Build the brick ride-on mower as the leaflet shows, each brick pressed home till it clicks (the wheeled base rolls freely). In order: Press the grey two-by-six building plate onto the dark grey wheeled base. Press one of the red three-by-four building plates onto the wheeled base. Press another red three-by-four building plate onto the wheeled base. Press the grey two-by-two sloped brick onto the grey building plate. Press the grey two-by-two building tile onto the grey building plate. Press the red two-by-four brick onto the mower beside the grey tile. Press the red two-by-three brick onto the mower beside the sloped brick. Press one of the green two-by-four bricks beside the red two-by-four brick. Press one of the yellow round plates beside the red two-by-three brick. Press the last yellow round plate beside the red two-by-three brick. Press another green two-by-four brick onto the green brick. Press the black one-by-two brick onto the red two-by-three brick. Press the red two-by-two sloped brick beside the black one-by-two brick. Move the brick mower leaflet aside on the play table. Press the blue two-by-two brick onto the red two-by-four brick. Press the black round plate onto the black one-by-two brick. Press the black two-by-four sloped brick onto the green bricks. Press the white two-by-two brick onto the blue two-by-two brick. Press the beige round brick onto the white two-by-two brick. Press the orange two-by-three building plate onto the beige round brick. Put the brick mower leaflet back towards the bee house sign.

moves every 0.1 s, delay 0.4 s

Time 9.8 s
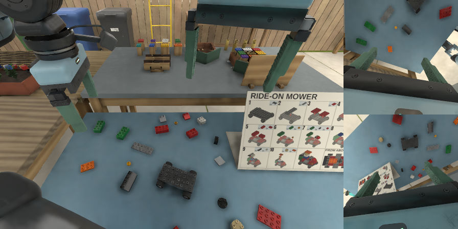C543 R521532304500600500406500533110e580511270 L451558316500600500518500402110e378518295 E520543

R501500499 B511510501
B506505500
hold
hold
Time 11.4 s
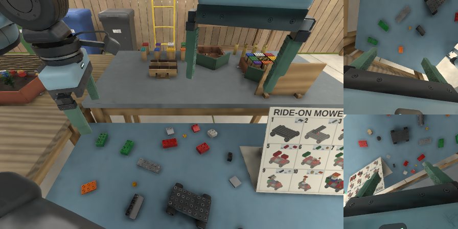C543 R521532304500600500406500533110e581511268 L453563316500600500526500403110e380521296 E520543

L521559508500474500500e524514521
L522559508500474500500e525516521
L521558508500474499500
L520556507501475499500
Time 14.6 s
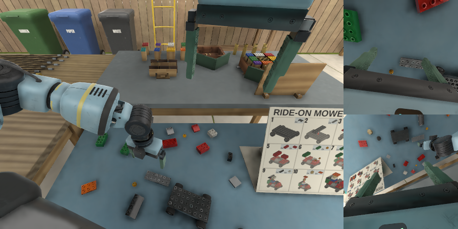C543 R521532304500600500406500533110e581511268 L477630325500600500593500463110e407542317 E520543

L518494476485497506500
L523493469481496507500
L518500476485497506500
L509507487492498503500
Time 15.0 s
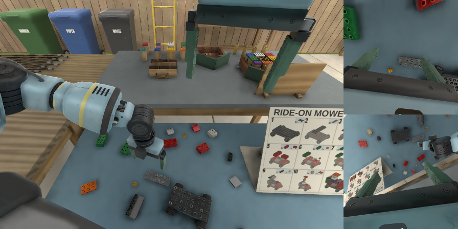C543 R521532304500600500406500533110e581511268 L479630322497600494593500464105e411542318 E520543

L503507495
hold
hold
hold
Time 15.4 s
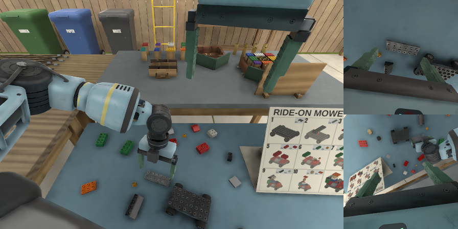C543 R521532304500600500406500533110e581511268 L486629312490596473595501468105e421545320 E520543

L499509500499500500500
L499517500e503508500
L500520500e506507501
L500517500
L500510500
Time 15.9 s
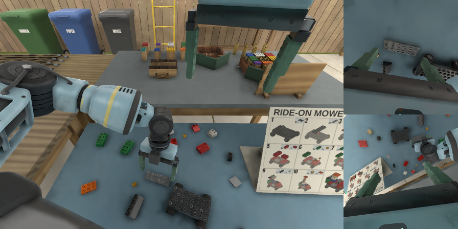C543 R521532304500600500406500533110e581511268 L487630312491596473595500469105e421547320 E520543

hold
hold
hold
L500500500500500500460
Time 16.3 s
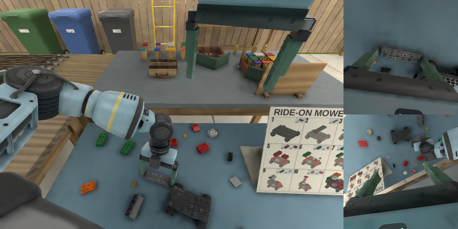C543 R521531304500600500406500533110e581511268 L486638311490595472595500469105e423549320 E520543

L500500500500500500460
L499500500500500500460
L499500500500500500490
L500496500500500500490
L500488500500501500490
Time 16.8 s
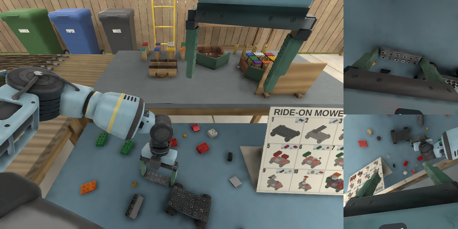C543 R521531304500600500406500533110e581511268 L486638312491595472595500469095e423549321 E520543

L498476501500509500500
L494464501500523500500
L494460499500535500500e502475500
L498463495500543500500e512476501
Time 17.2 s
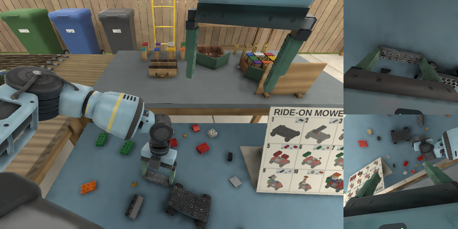C543 R521531304500600500406500533110e581511268 L486634312490595472594500466095e423548320 E520543

L508472489500546500500e522482502
L520485481500546501500e537488502
L533494475500545501500
L543505468500544500500
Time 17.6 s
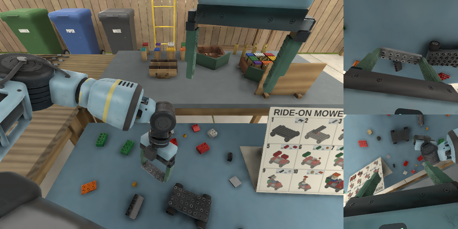C543 R521532304500600500406500533110e581511268 L485620311479596480569500428095e424539321 E520543

L547511466500542500500
L546512468500538499500e560507489
L535514475500529499500
L518517487500516499500
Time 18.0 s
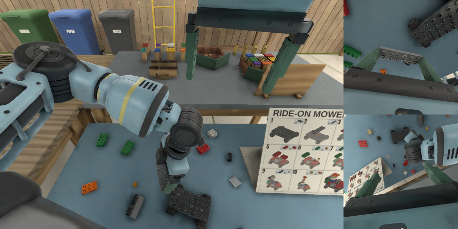C543 R521533304500600500406500533110e581512268 L498618301470595497508500400095e444538321 E520543

L506514496500506499500
L501507499
hold
hold
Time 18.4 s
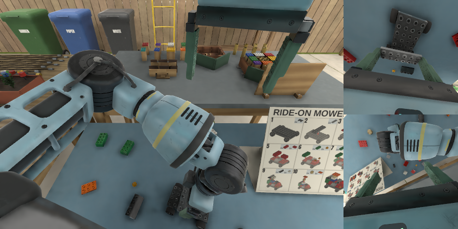C543 R521532304500600500406500533110e581511268 L512623291472595510465500406095e464541317 E520543

L502504499
L503508497
L503509498
L501507499
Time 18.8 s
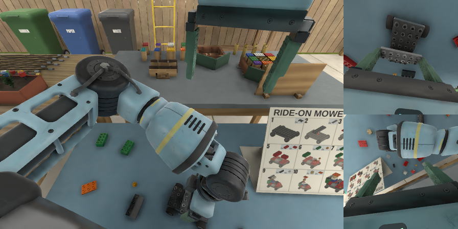C543 R521532304500600500406500533110e581511268 L513625290473596511464500407095e464542317 E520543

L500506500
L500504500
L501502501
L501501501
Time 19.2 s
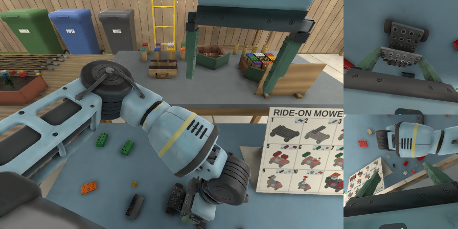C543 R521532304500600500406500533110e581511268 L514628289473596511464500407095e466545316 E520543

L501501501
hold
L500501500
L499502499
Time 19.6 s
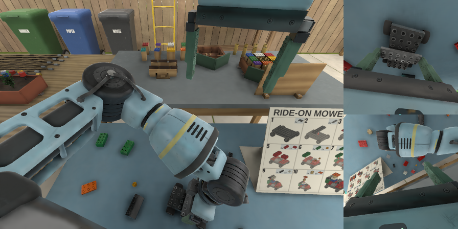C543 R521532304500600500406500533110e581511268 L514630289473596511464500407095e466545316 E520543

L499505499
L500509500
L500511500
L499513500
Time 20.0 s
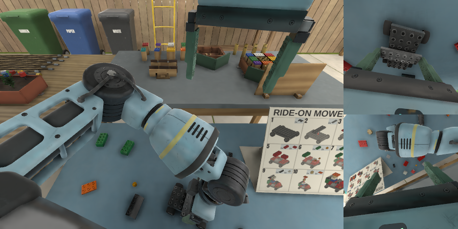C543 R521532304500600500406500533110e581511268 L514630289473596511464500407095e466546316 E520543

L498512500
L498511501
L498506501
L498502500
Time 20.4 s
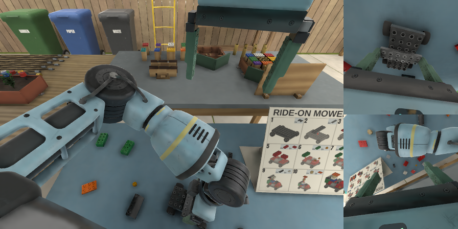C543 R521532304500600500406500533110e581511268 L515631290472596511464500407095e467547316 E520543

L498501500
hold
hold
hold
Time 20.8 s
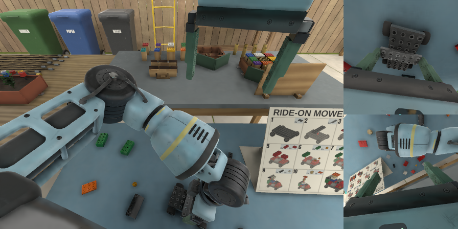C543 R521532304500600500406500533110e581511268 L514631289473596511464500407095e467546316 E520543

R500500500500500500476 L500501500499500500514
hold
hold
hold
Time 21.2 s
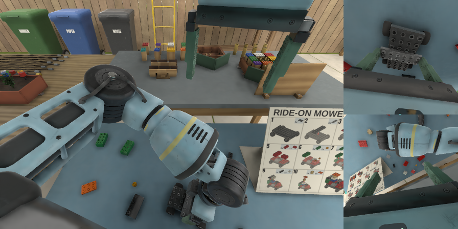C543 R521532304500600500406500533110e581511268 L514631289473596511464500407095e467546316 E520543

R501500500 L500499500
R504499497 L500492500e501491500
R510502493500501500500e513496493 L497484501
R520520487500502500500e531493483 L483480505500500498500
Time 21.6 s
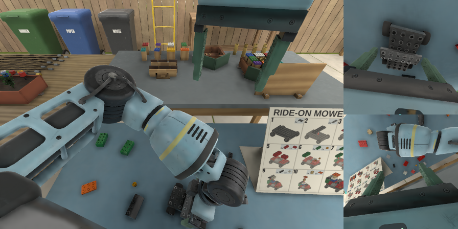C543 R521532304500600500406500533086e581511268 L514631289473596510464500407109e466547316 E520543

R529539481500503500500e545494474 L466480511499500495500
R534551477500503500500e549509475 L453484516497500494500
R535552476500503500500e548522477 L446487519497500493500
R536554476499503500500e544529478 L443489520497500493500
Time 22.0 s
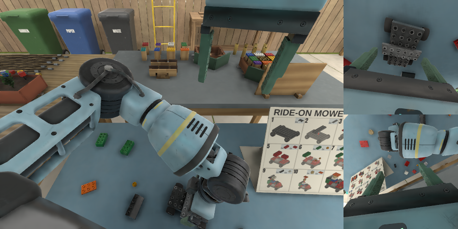C543 R527538300500600500406500535086e588510265 L509624291475596510464501407109e462541317 E520543

R536554475499503500500e540532477 L443489519497500493500
R535553475500503500500e537532474 L444489519497500493500
R536553476500503500500e535530469 L445490519497500493500
R536553476499504500500 L446490518497499494500
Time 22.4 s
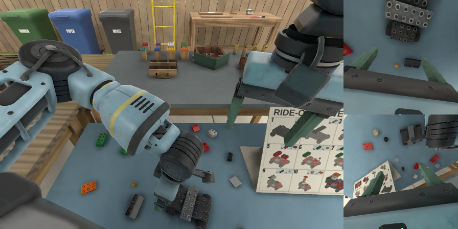C543 R541558291500600500408500539086e608517254 L489619298484599507464500407109e431535321 E520543

R536553475499504500500 L451490516497499494500
R536553475500503500500 L464493512498500496500
R536554475500503499500 L477497508499500498500
R536553476500503499500 L490498504
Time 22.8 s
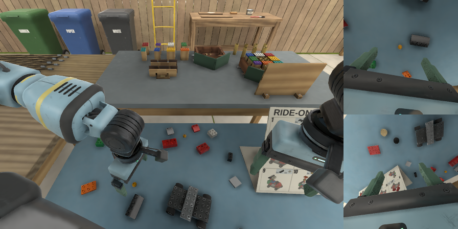C543 R557581280500600500410500543086e624530241 L465614306495600502464500407109e394534310 E520543

R536553477500503500500 L497499502500500500500
R533552478500503500500
R528550481500503500500
R517539488
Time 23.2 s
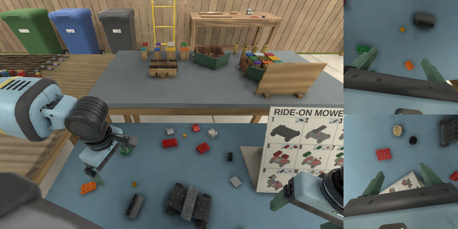C543 R572604270500600500412500548086e634544222 L453611310500600500464500407109e379536299 E520543

R507526496
R501513500500500499500
hold
hold
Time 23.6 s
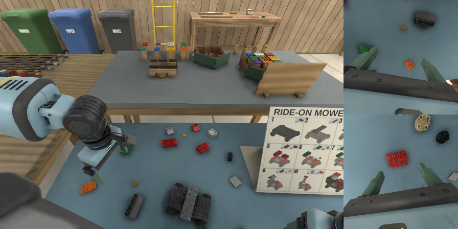C543 R584625262499600500414499551086e637552208 L453611310500600500464500407109e379536299 E520543

hold
R499505498
R499511496
R499516496
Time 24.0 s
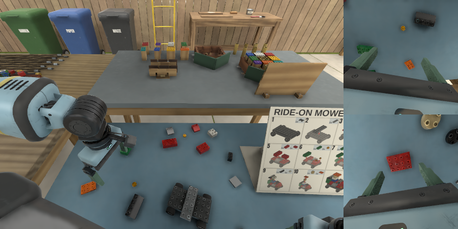C543 R584628262500600500414500551086e637553208 L453611310500600500464500407109e379536299 E520543

R499518497e499503503
R499516498
R500512500
hold
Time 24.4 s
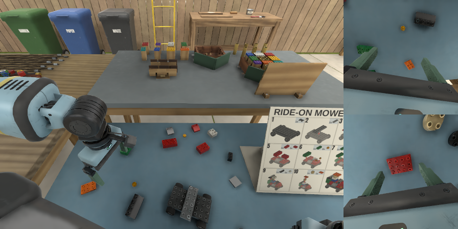C543 R584632261500600500414500551086e636555208 L453611310500600500464500407109e379536299 E520543

R500502500
hold
hold
R500500500500500500460
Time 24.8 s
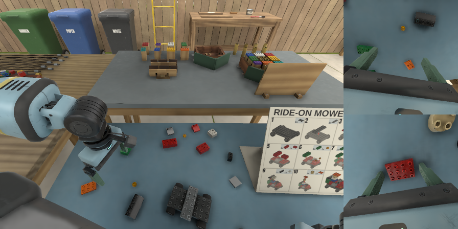C543 R584638260500600500414500551086e636557209 L453612310500600500464500407109e380536299 E520543

R500500500500500500460
R500500500500500500460
R500500500500500500460
R500500500500500500490
R500500500500500500490
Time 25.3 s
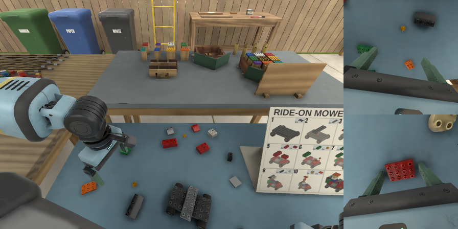C543 R584638260500600500414500551063e636557209 L453612310500600500464500407109e380536299 E520543

R500498500500500500490
R499491500
R495483502500496500500
R480480509500483500500
R462481517500468500500
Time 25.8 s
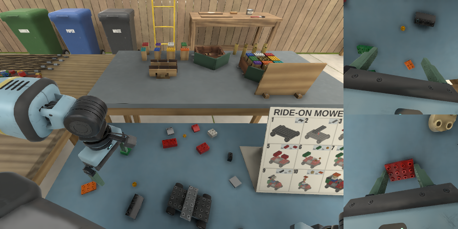C543 R584638260500600500414500551063e636557209 L453612310500600500464500407109e380536299 E520543

R450484523499458500500e482498560
R444487525499454500500e475497566
R443488525500453500500e468497564
R443488525500453500500e462496561
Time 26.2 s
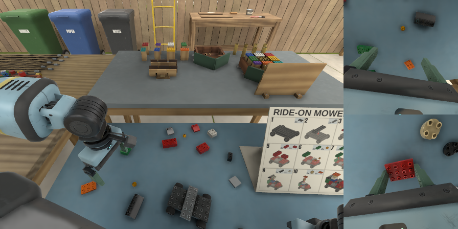C543 R575630264500600501404500528063e634556218 L453612310500600500464500407109e379536299 E520543

R443489525500453501500e458494556
R443489525500453501500
R446491523500455500500
R452495520500460500500
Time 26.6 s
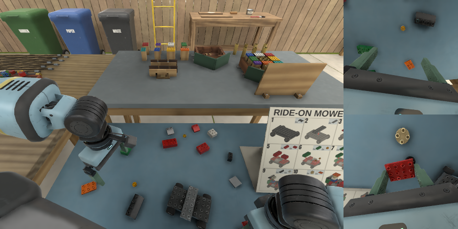C543 R551625275501600500409500459063e621554246 L453612310500600500464500407109e380536299 E520543

R469504513500473501500
R487512506500488501500
R497511502501496500500
hold
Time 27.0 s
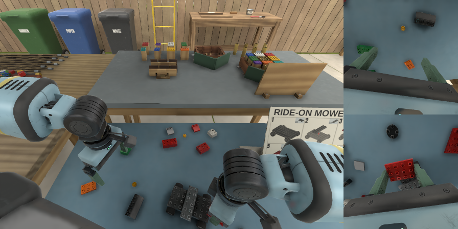C543 R525621285500600500458500409063e601552265 L453612310500600500464500407109e380536299 E520543

R500501500
hold
hold
hold
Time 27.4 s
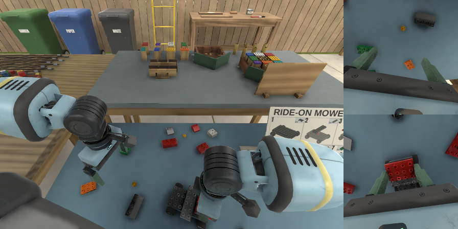C543 R523624286500600500464500407063e597554267 L453612310500600500464500407109e379536299 E520543

R498504498
R495507497
R496507498
R498506500
R499504501
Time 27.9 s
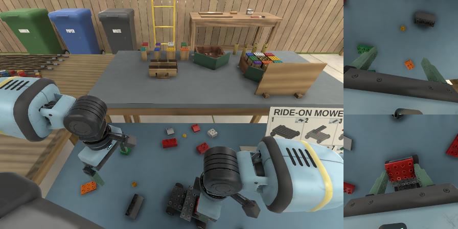C543 R523625285500600500464500407063e597555267 L453612310500600500464500407109e379536299 E520543

R499503501e498498501
hold
R500501500
R500502500
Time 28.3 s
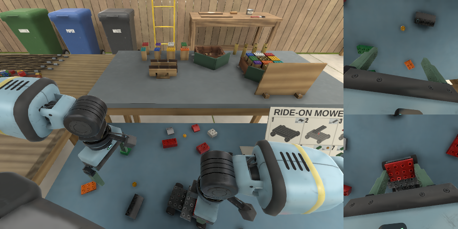C543 R522628285500600500464500407063e596556267 L453612310500600500464500407109e379536299 E520543

R500502501
R500502501
R500501501
R500501501
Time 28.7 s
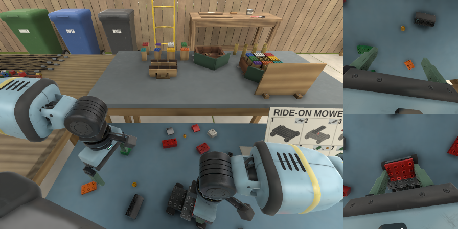C543 R522629285500600500464500407063e595556268 L453612310500600500464500407109e380537299 E520543

hold
R500501500
R500502499
R500505499
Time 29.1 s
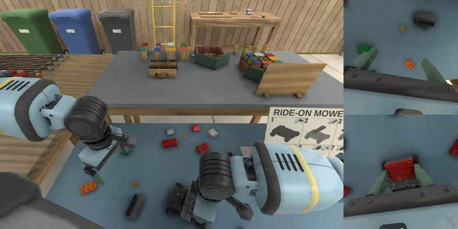C543 R522629286500600500464500407063e595557268 L453612310500600500464500407109e380537299 E520543

R500508499
R501511499
R501514499
hold
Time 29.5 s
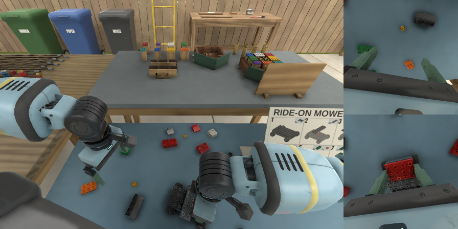C543 R522629286500600501464501407063e595557268 L453612310500600500464500407109e380536299 E520543

hold
R502509498
R502505498
R502504499
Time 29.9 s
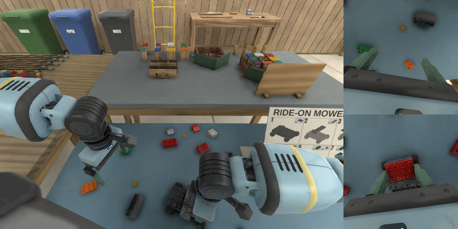C543 R521630286500600501464501407063e595557268 L453612310500600500464500407109e380537300 E520543

hold
hold
hold
R501503499499501500510
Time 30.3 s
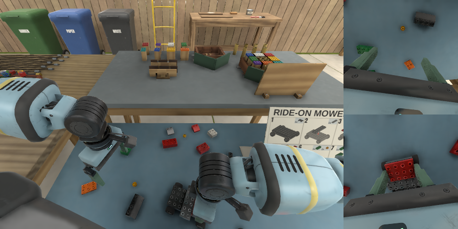C543 R522630286500600501464501407063e595557267 L453612310500600500464500407109e380537299 E520543

hold
hold
hold
hold
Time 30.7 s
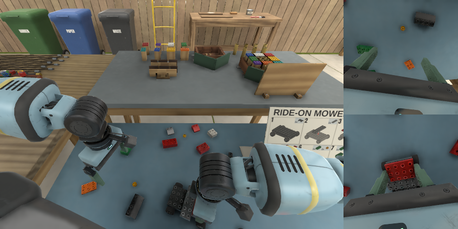C543 R522630286500600501464501407063e596557267 L453612310500600500464500407109e380537299 E520543

R499496500
R499491500
R500488500
R500489501500499500500
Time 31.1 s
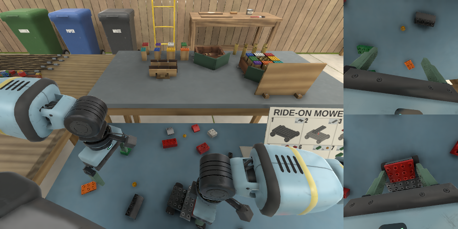C543 R522630286500600500463500407073e596558267 L453612310500600500464500407109e380536299 E520543

R500493501
hold
hold
R500500500500500500468
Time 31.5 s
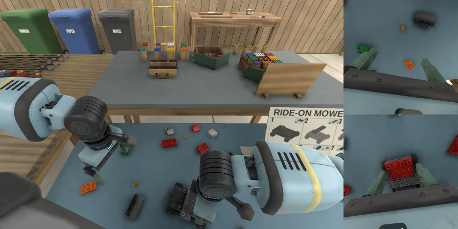C543 R522627285500600500463500407073e596555268 L453612310500600500464500407109e380536299 E520543

hold
hold
hold
R500501500
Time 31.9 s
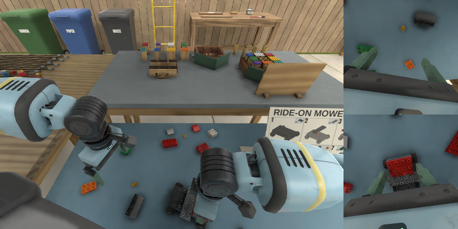C543 R522625286500600500464500407065e596555268 L453612310500600500464500407109e380536299 E520543

R500504500
R500507500
R500510500
R500512500
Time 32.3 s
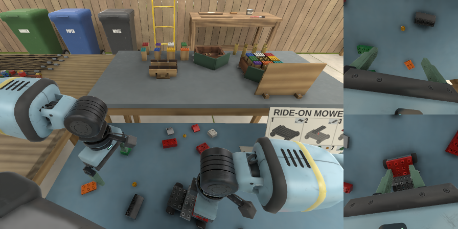C543 R522625286500600500464500407041e596555268 L453612310500600500464500407109e380536299 E520543

R501517500
R502522500499500499500
R503521499
R504518499
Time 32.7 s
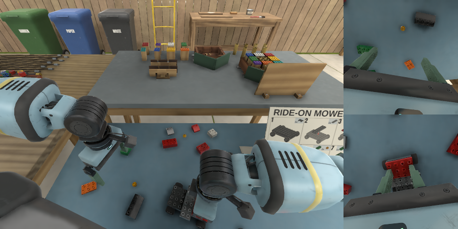C543 R521627286499600501464500407041e596556268 L453612310500600500464500407109e380537300 E520543

R504509499e499500501
R503500499
R501495500
R500492500
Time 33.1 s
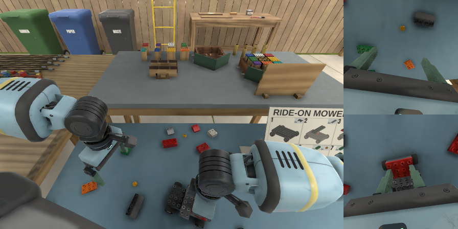C543 R521628287499600500464500407041e596557268 L453612310500600500464500407109e380537300 E520543

R500494500
hold
hold
R500500500
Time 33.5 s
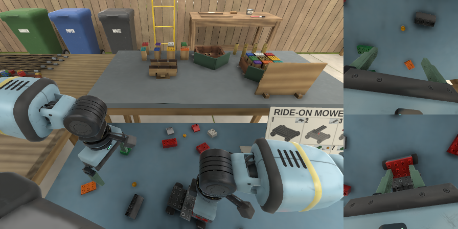C543 R522626286500600500464500407041e595555268 L453612310500600500464500407109e379536299 E520543

R500499500 L502501499500501500477
R500492500 L508502495500506500500
R504485498 L517503490500513500500
R521485492 L531506482500524500500e534493525
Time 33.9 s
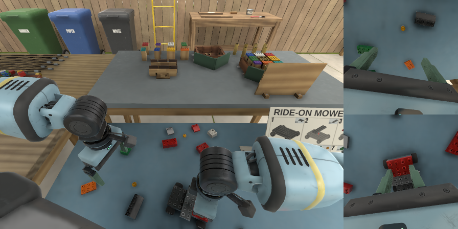C543 R522625286500600500464500407041e595554268 L453612310500600500464500407109e379536299 E520543

R540487485 L545509474500534500500e552494534
R553490480 L552511467500540500500e565496536
R557491478e550489456 L553512463500543500500
R558491478e547488449 L551511460500544500500
